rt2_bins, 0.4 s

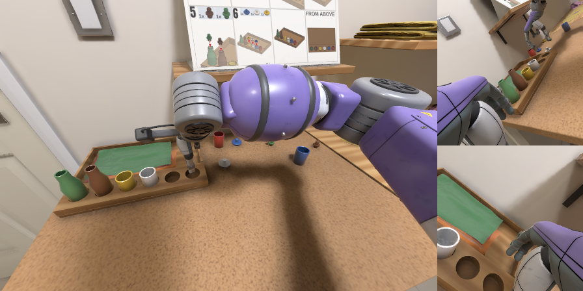R 541 -41 102, 6 0 -100, 100 3 6, 68, tips 15 5 125, 24 88 126, 6 88 125, -10 40 66. L 414 389 98, 24 -24 -94, -66 67 -35, 51, tips 15 -14 124, 21 -80 125, 4 -80 125, -13 -81 122. Base. Head -17 36. Camera 213 -26 374, 77 -24 -59, -29 -96 0

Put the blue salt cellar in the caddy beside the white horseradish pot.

0 120 72 130 128 127 114 73 128 128 128 128 128 128 128 128 128 128 128 128 128 128 128 128 128 128 119 128 128 128 128 128 128 128 128 128 128 128 128 128 128 128 128 128
